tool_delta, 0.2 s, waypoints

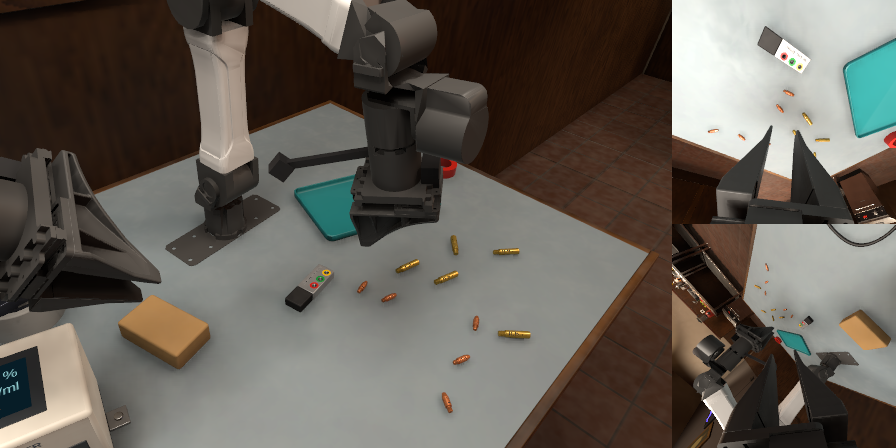R -147 297 286, 65 58 49, -66 75 -3, 26. L 59 400 495, 20 98 8, 21 -12 97, 30. Camera 527, 3 62 78, 100 -5 0

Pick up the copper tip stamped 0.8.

R482460497501490474500 L465478522492490476500
